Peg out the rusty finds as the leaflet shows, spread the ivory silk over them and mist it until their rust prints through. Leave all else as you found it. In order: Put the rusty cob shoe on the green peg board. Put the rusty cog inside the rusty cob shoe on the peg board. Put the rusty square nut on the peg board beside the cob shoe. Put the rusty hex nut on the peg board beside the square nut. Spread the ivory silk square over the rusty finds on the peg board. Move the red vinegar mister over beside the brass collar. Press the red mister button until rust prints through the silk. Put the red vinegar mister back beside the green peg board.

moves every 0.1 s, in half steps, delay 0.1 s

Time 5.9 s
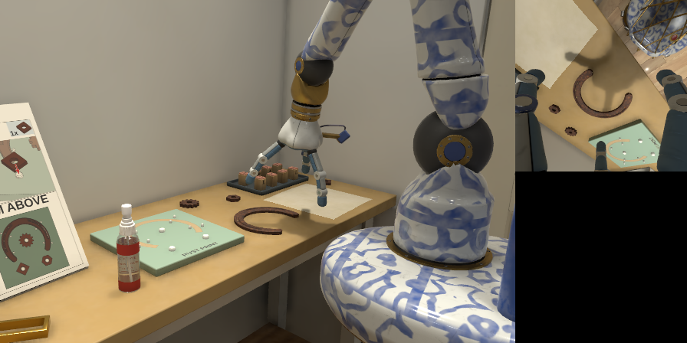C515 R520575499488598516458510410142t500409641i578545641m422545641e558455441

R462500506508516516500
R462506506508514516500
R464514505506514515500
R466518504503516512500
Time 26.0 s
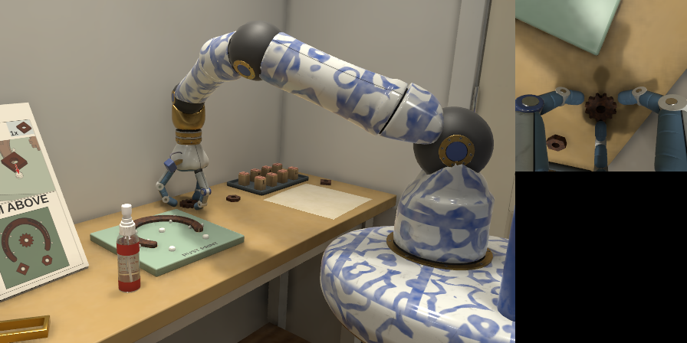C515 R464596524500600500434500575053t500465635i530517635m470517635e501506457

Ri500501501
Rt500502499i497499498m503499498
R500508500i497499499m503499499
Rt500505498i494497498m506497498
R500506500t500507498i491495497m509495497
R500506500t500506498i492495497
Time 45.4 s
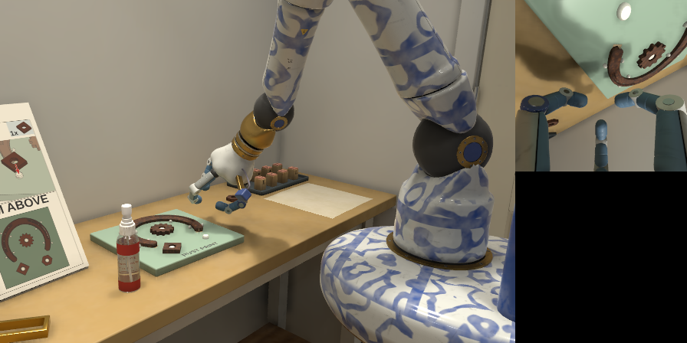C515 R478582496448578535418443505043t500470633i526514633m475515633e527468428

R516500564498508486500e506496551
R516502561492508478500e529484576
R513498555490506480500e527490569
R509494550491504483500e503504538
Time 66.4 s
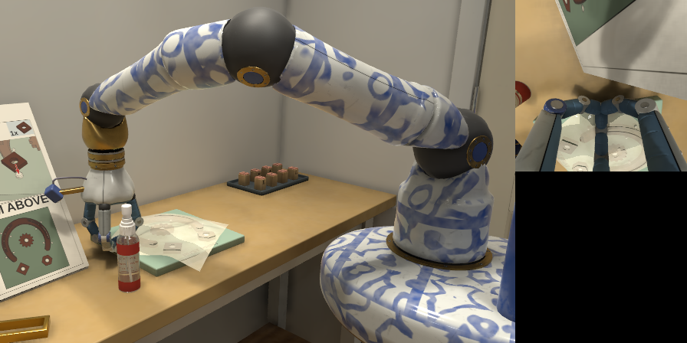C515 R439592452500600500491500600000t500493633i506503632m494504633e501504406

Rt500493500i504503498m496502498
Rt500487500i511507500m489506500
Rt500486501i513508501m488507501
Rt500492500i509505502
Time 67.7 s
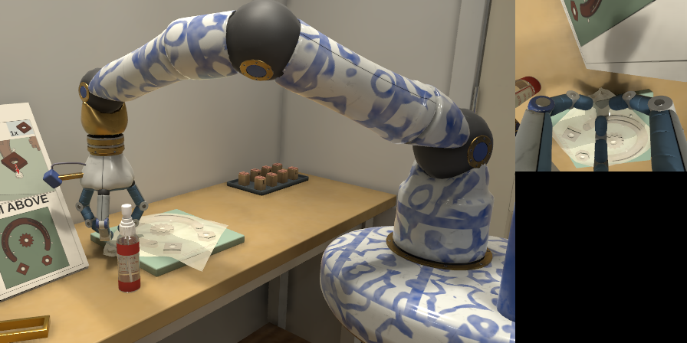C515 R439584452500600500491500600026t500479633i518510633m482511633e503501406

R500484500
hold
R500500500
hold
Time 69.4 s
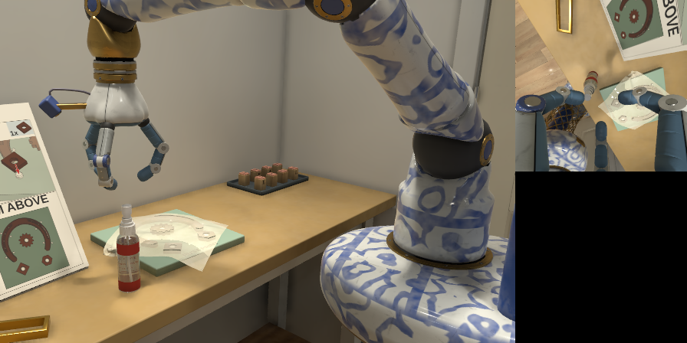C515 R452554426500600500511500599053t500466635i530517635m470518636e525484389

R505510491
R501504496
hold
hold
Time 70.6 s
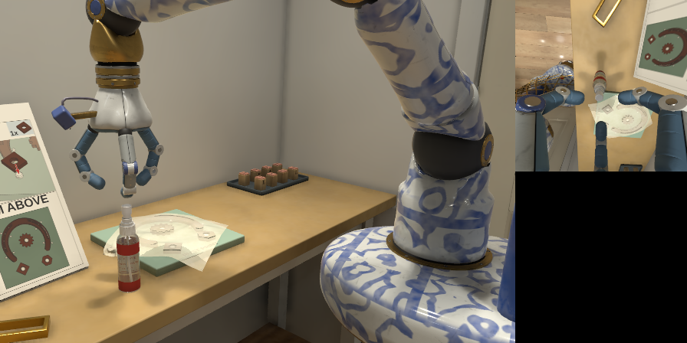C515 R453556424500600500454500589053t500466635i530518635m470518636e527480392

R504526498500476500500
R503534500500470500500
R503540500500466500500
R502544501500464500500
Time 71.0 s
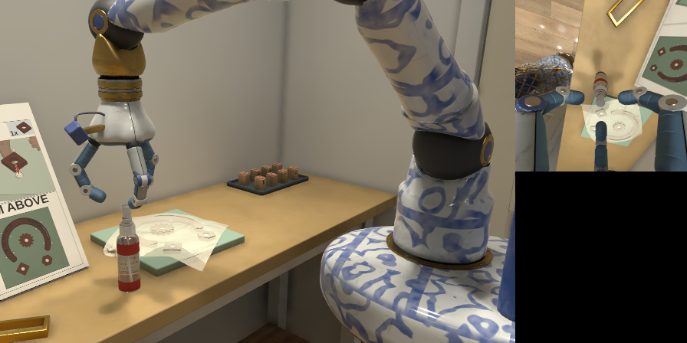C515 R453563423500600500436500577053t500466635i530518635m470518636e526480393

R502544501500462500500
R500544500500464500500e487510500
R500544500500466500500e487512497
R500544500500470500500e489512501
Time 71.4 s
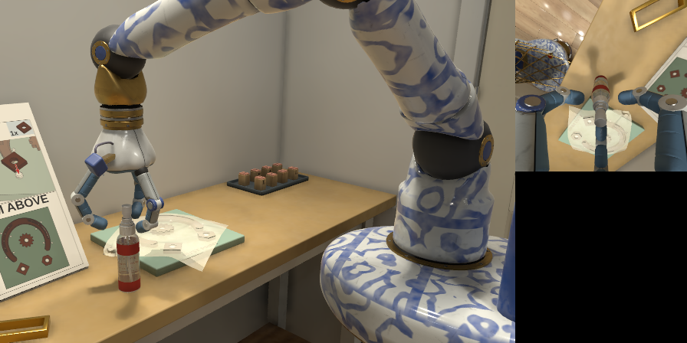C515 R453573424500600500417500556053t500466635i530518635m470518636e523482393

R502542501500482500500e489512501
R502536501e488512499
R500520500
R501506498
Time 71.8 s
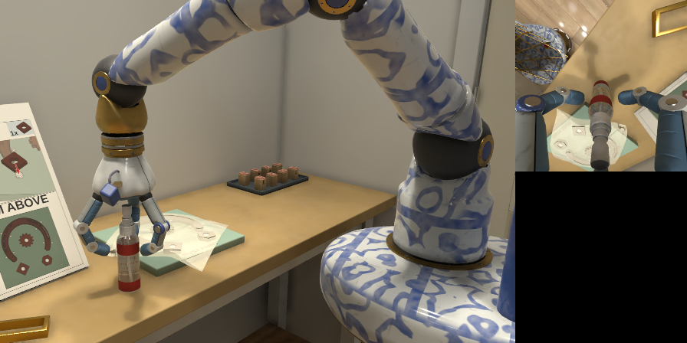C515 R454581424500600500411500546053t500466635i530518635m470518636e521484393

R500500500
Rt500503498i497498497m503498497
Rt500506497i495497497m505497497
hold
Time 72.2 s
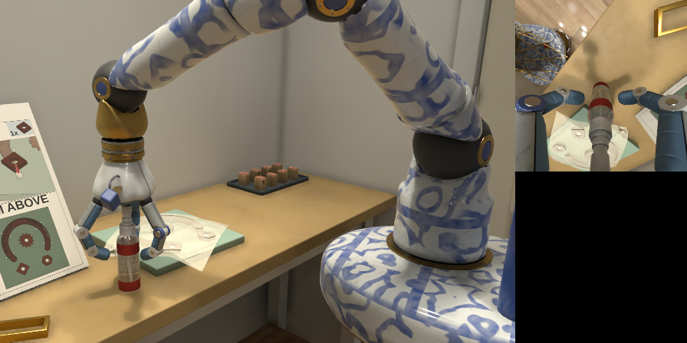C515 R453582424500600500411500546050t500468634i529517634m471517634e521484393

Rt500502499i496498499m504498499
Ri495497500m505497500
hold
Rt500501500i496497500m504497500
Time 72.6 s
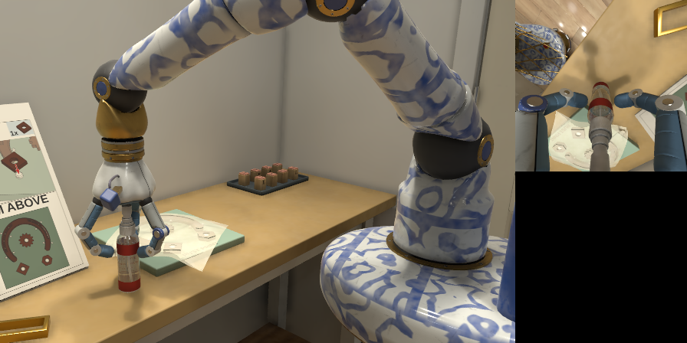C515 R453582424500600500411500546039t500471633i523513633m477514633e521484393

Rt500505500i496497500m505497500
Rt500506500i495497500m505497500
Rt500505500i495498500m505497500
Rt500499500i499500499m501500499
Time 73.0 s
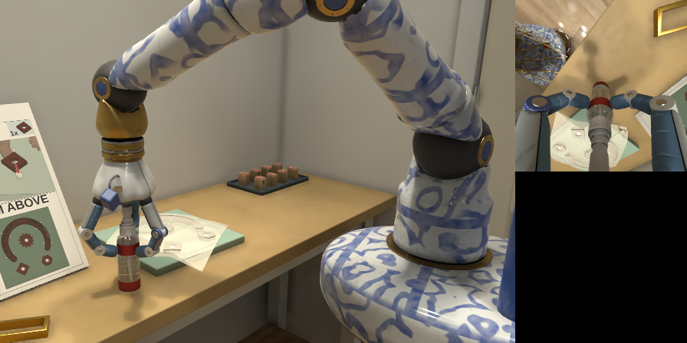C515 R453582424500600500411500546030t500475633i519511633m481511633e521484393

Rt500501498i496498497m504498497
Rt500503497i494497495m507497495
Rt500505497i492496495m509496495
Rm508496496
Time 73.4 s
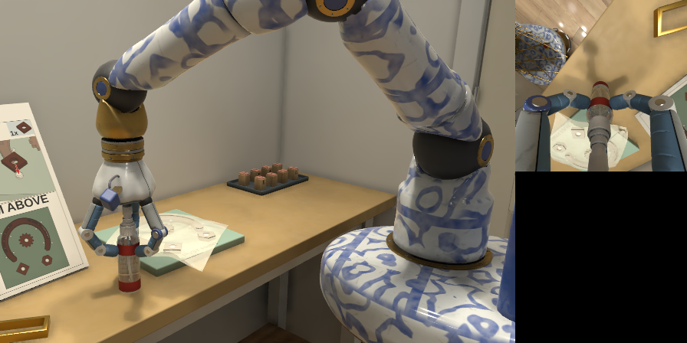C515 R453582424500600500411500546028t500475632i519510632m482510632e521484393

Ri493497497
hold
hold
R500494500t500504499
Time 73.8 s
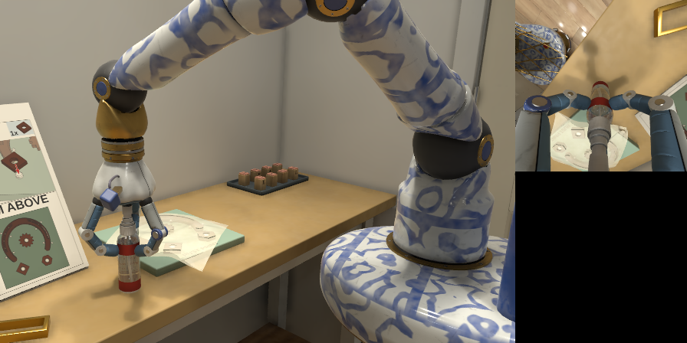C515 R453582424500600500411500546028t500476631i519510632m482510632e521484393

R500486500
R500480500
R501476498500502500500
R501484498500516500500
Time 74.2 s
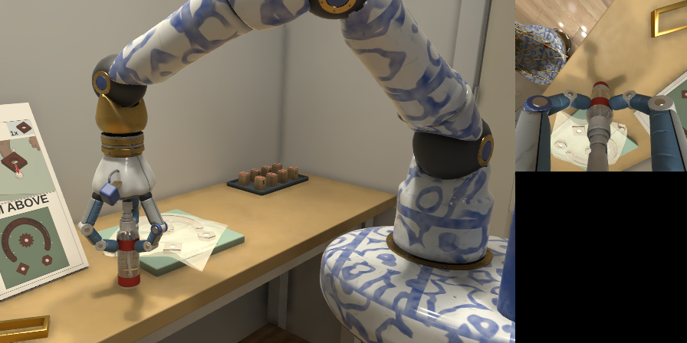C515 R453579424500600500412500547028t500476632i519510632m482510632e522483394

R500494500500534500500
R500498503500554500500
R502500501500572500500e497520478
R500500500500578500500
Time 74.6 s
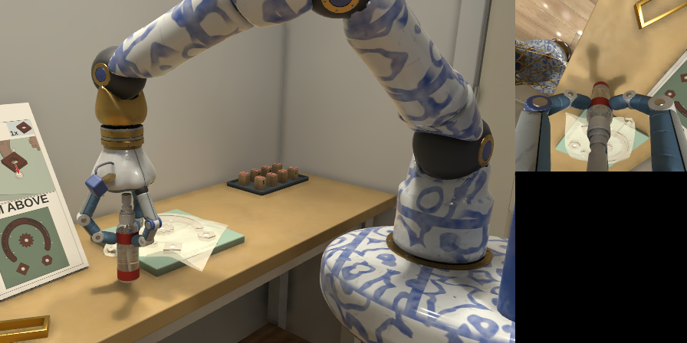C515 R454577424500600500431500572028t500476632i519510632m482510632e522485391

R500500500500576500500
R502498501500562500500
R500498500500546500500
R496500492500532500500e499514484
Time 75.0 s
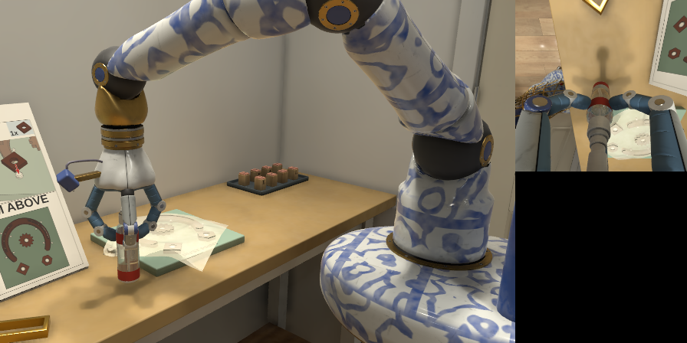C515 R454577423500600500476500597028t500476632i519510632m482510632e522488388

R492500484502524501500
R486498469502526501500
R480498457500530500500
R475498448500534500500
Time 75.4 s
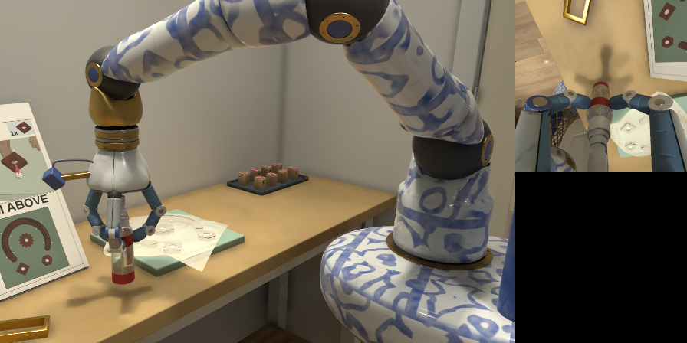C515 R451577418500600501498499600028t500476632i519510632m482510632e521492384

R473500443500534500500
R476504446499528502500
R480510454499522502500e495526484
R487514475499512502500e494522488
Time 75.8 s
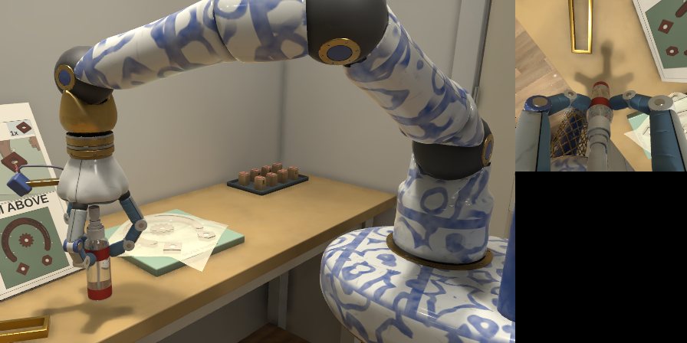C515 R446578406500600500521500598028t500476632i519510632m482510632e521498380

R496516492
R500514500
R502512501
R500508503
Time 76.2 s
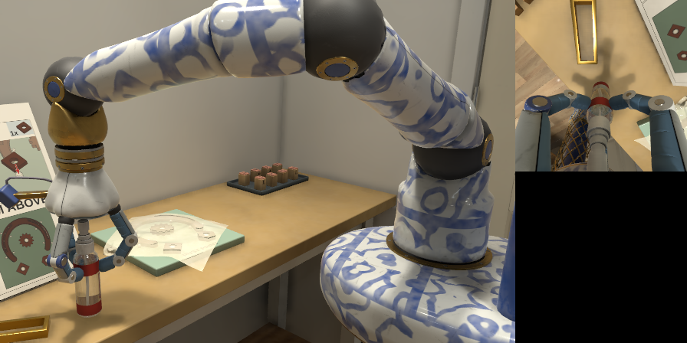C515 R445581404500600500525500597028t500476632i519510632m482510632e520500379

R500504503
hold
hold
Rt500503498i494498497m505497497
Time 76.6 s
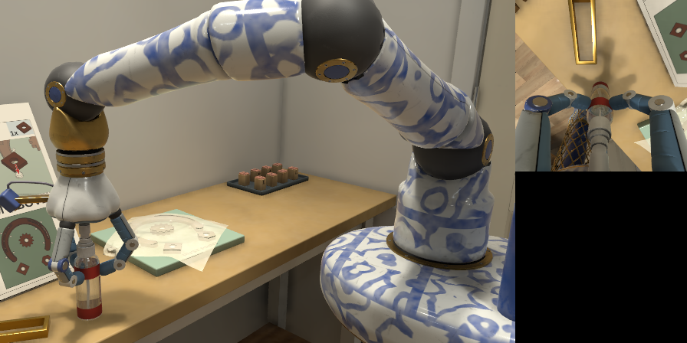C515 R445582405500600500525500597028t500476632i519510632m482510632e520500379

Rt500501499i498499499m502499499
Rt500499500i501500500m499500500
Rt500499500i501501500m499501500
Rt500498500i502501500m499501500
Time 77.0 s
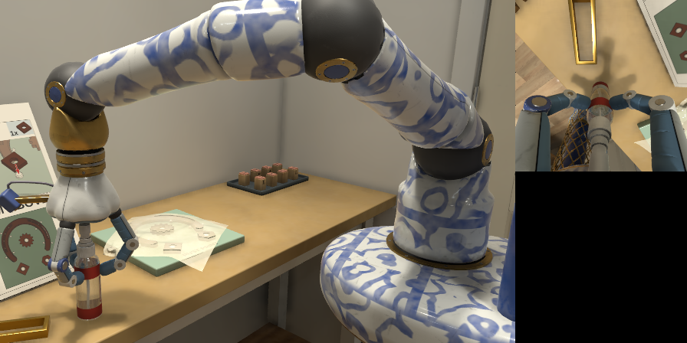C515 R445582405500600500524500597030t500475632i520510632m481511633e520500379

Rt500497500i502501500m498501500
Rt500495500i505503500m494504500
R500500500t500497501i505503500
hold
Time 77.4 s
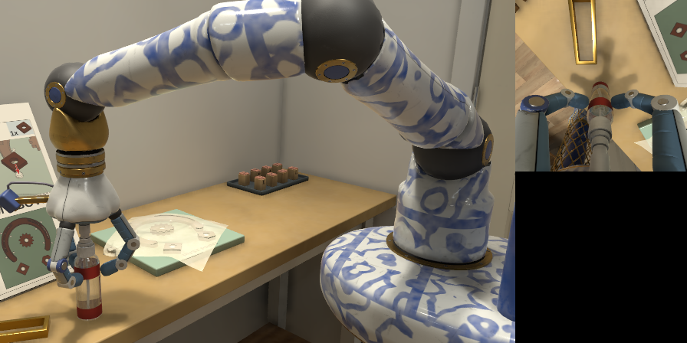C515 R445582404500600500524500597038t500471632i523512632m477513633e520500379

hold
Ri500501500
hold
hold
R500530500
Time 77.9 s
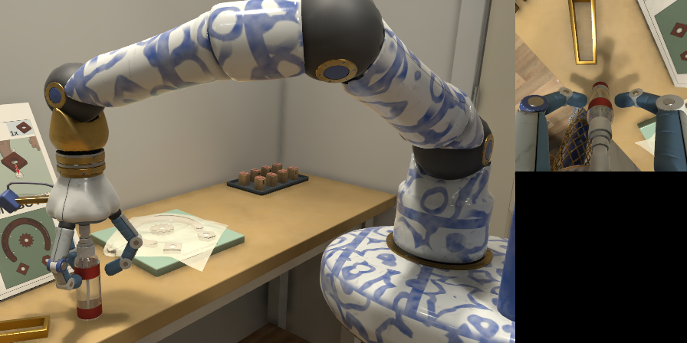C515 R445582404500600500524500597043t500470633i525515632m474515633e520500379

R500556500
R500542500
R503518500
R500500500
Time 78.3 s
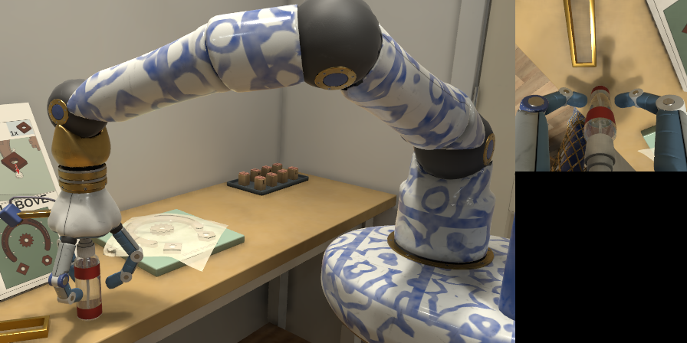C515 R444587404499600500525500597043t500470633i525515632m474515633e519502379

R501480498
R501480498
R500496500
R499520502e494516495
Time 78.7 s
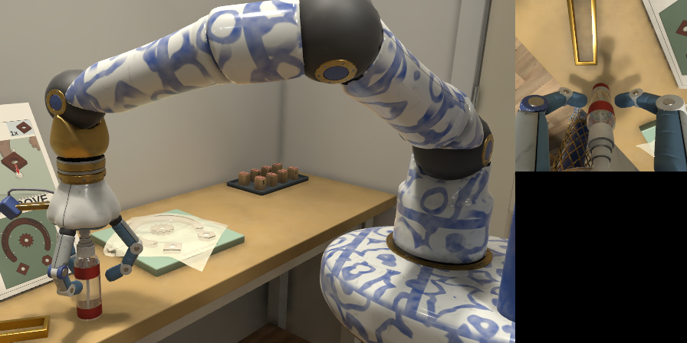C515 R445584404500600500524500597043t500470633i525515632m474515633e519500379

R499540502
R500532500
R502520501
R500500500
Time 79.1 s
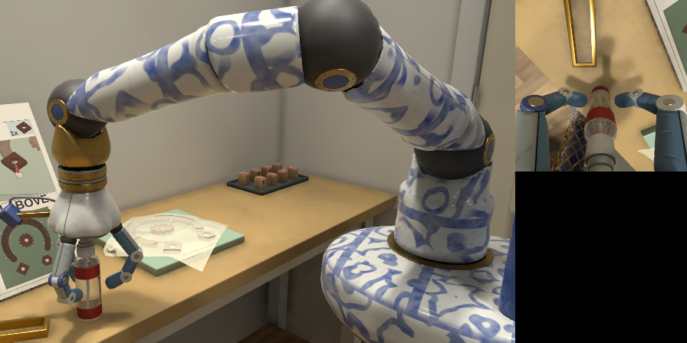C515 R444587404499600500524500597043t500470633i525515632m474515633e519502378

R500480500
R500482500
R500496500
R500520500
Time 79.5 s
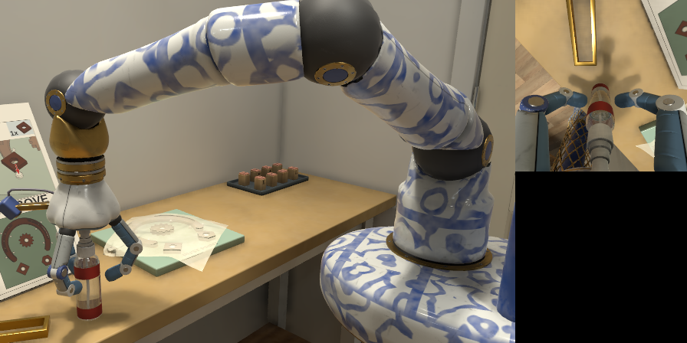C515 R444584404500600500524500597043t500470633i525515632m474515633e519501379

R502540501
R502532501
R501520498
R501500498
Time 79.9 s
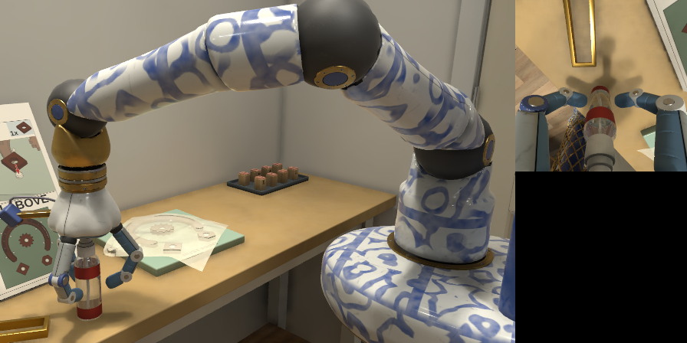C515 R444587404499600500525500597043t500470633i525515632m474515633e519502379

R501480498e504496498
R500482500
R500496500
R502520501
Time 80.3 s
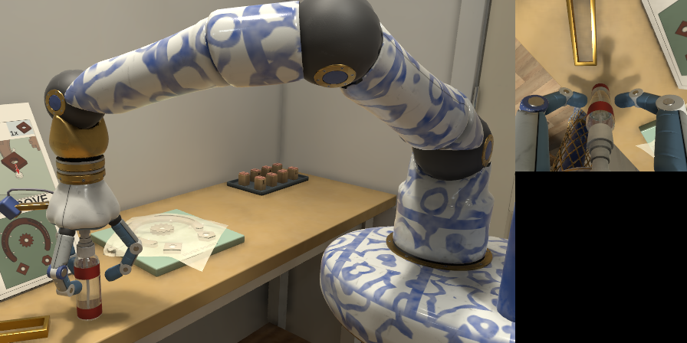C515 R445584404500600500525500597043t500470633i525515632m474515633e519501379

R500540500
R500532500
R500518500
R500500500
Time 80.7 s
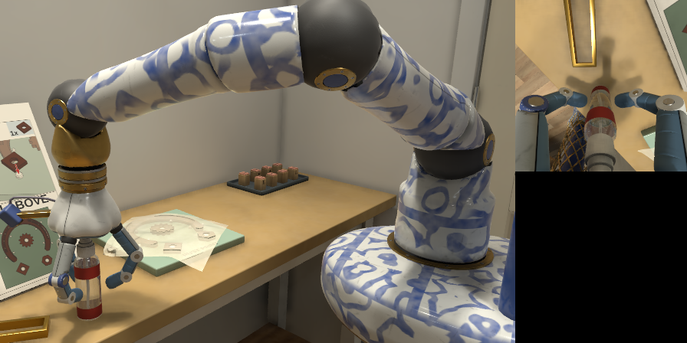C515 R444587404499600500525500597043t500470633i525515632m474515633e519502378

R502480501
R500482500
R500496500
R500520500
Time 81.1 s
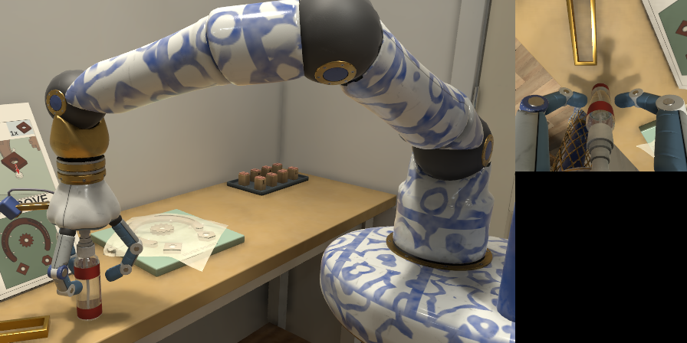C515 R445584404500600500524500597043t500470633i525515632m474515633e519500379

R500540500
R500532500
R500520500e496514495
R500500500500500497500e501506496
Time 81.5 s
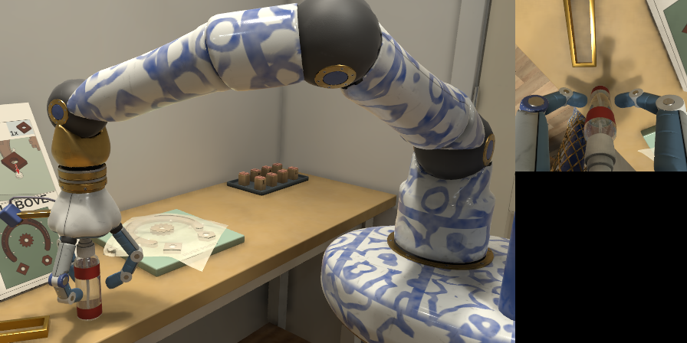C515 R444587404499600500525500597043t500470633i525515632m474515633e519502378

R501480498
R500482500
R500496500
R500520500
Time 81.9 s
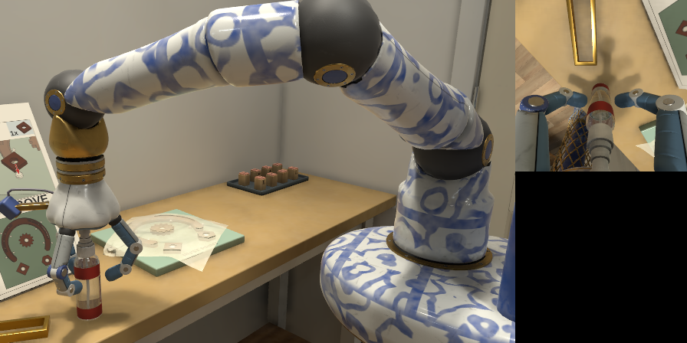C515 R445584404500600500525500597043t500470633i525515632m474515633e519501379

R502540501
R502532501
R502520501
R500500500
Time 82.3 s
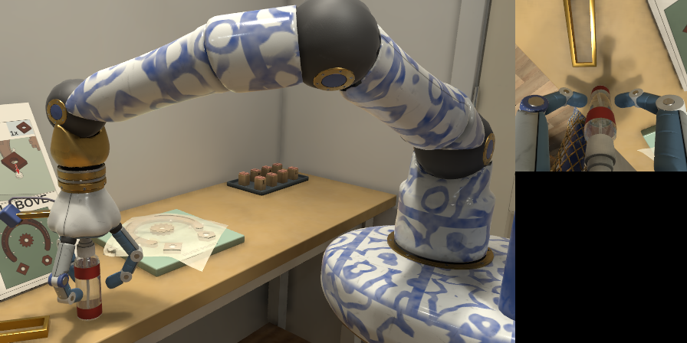C515 R444587404500600500525500597043t500470633i525515632m474515633e518502379

R500480500
R500482500
R500496500
R500520500
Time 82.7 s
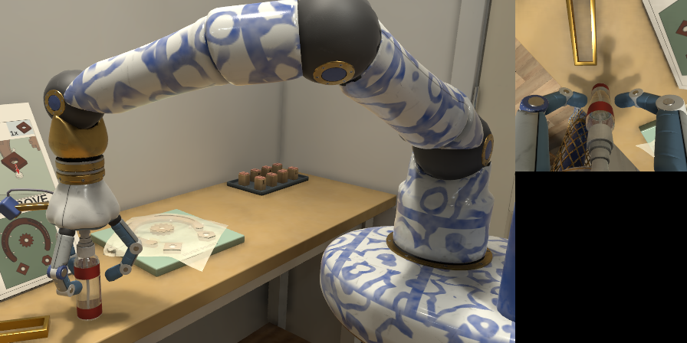C515 R444584404500600500525500597043t500470633i525515632m474515633e519500379

R502540501e493522492
R502532501
R503520500
R500500500
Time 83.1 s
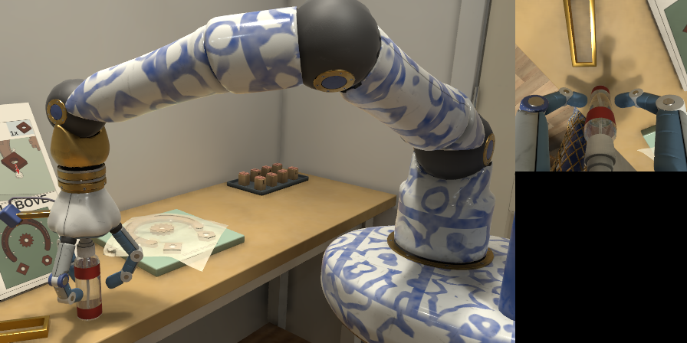C515 R445587404500600500525500597043t500470633i525515632m474515633e518502378

R500480500
R500482500
R500492500
hold
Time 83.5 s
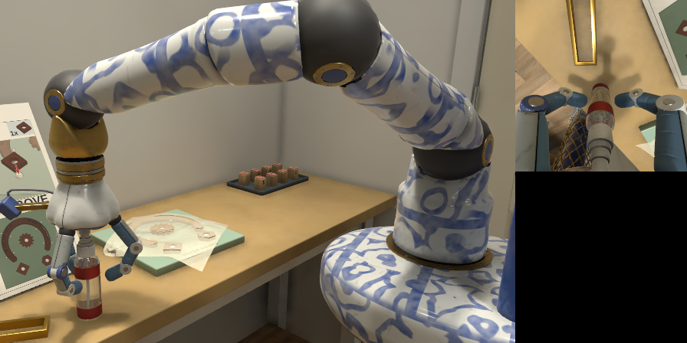C515 R445584404500600500525500597043t500470633i525515632m474515633e519501379

hold
hold
R500524500
R500544500
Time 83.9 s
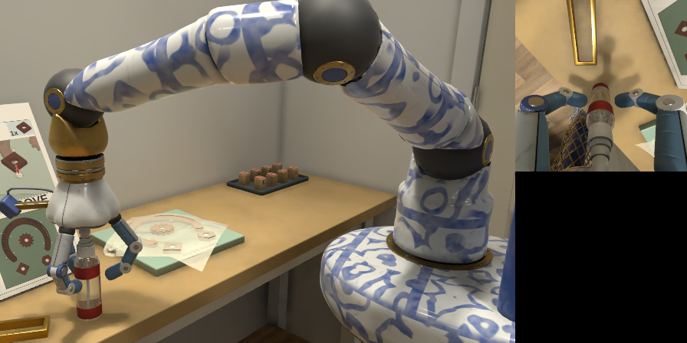C515 R445586404500600500525500597043t500470633i525515632m474515633e519501379

R500532500
R503520500
R500500500
R500480500e507496498
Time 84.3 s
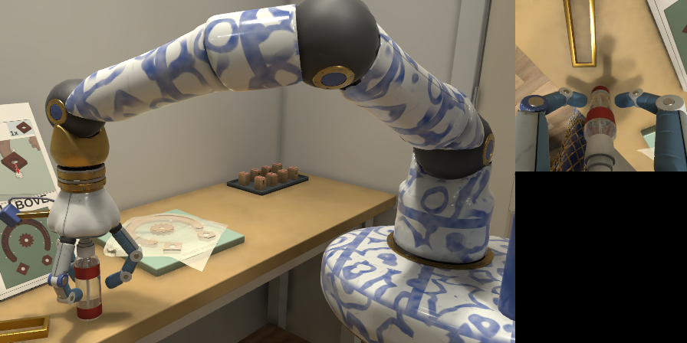C515 R444586404500600500525500597043t500470633i525515632m474515633e519501379

R500482500
R500496500
R502520501
R502540501
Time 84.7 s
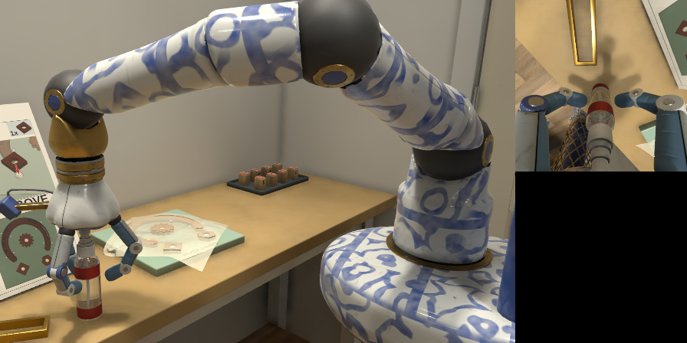C515 R445586404500600500525500597043t500470633i525515632m474515633e519502379

R500534500
R500520500
R500500500
R501480498
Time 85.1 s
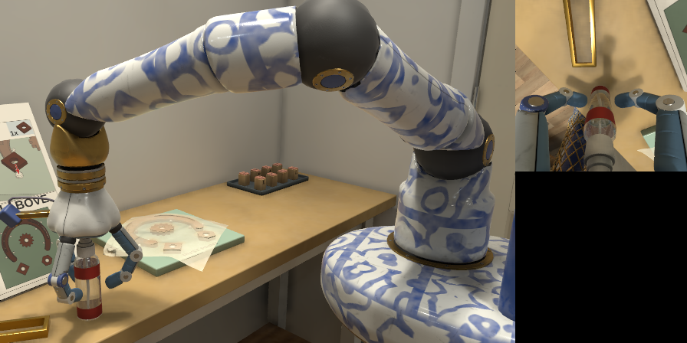C515 R444586404500600500525500597043t500470633i525515632m474515633e519502379

R501480498
R500496500
R499520502
R500540503
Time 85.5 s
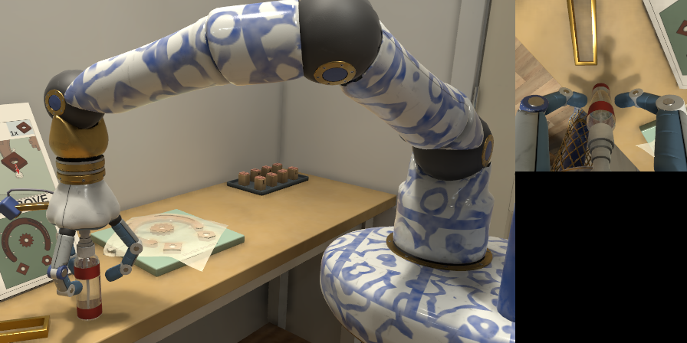C515 R445586404500600500525500597043t500470633i525515632m474515633e519501379

R502532501e493520492
R501520498e498514493
R500500500e501500498
R500480500
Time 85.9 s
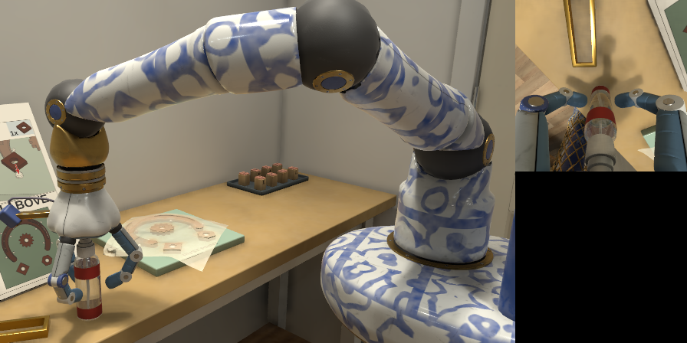C515 R445586404500600500525500597043t500470633i525515632m474515633e519502378

R500482500
R500496500
R500520500
R502540501
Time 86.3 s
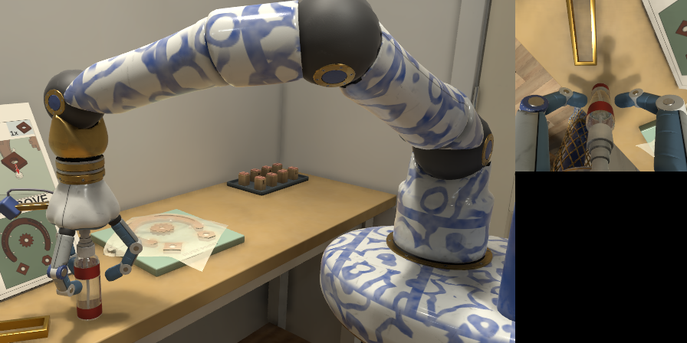C515 R444586404500600500525500597043t500470633i525515632m474515633e519501379

R502532501
R502520501
R500500500
R500480500
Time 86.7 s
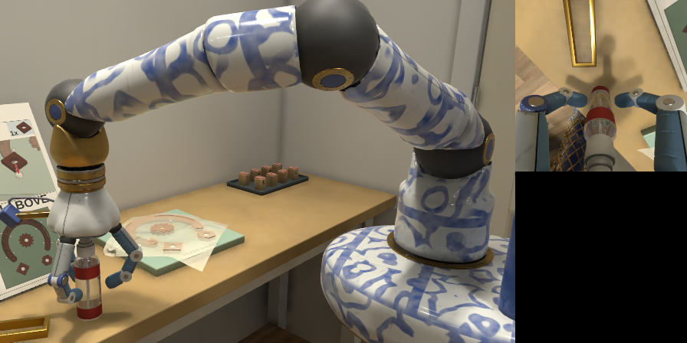C515 R445586404500600500525500597043t500470633i525515632m474515633e518501379

R500482500
R500496500
R500520500
R500540500e493522492
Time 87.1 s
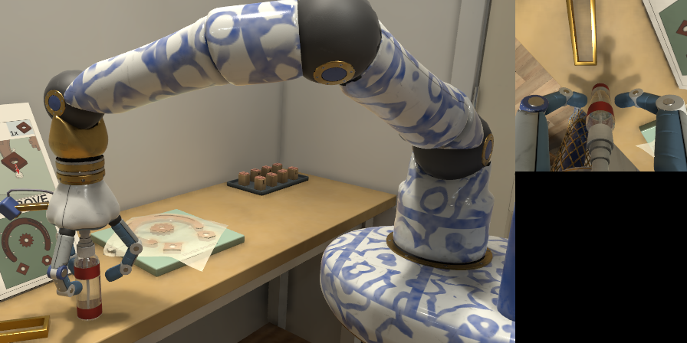C515 R445586404500600500525500597043t500470633i525515632m474515633e519501379

R500532500
R503518500
R500500500
R500480500
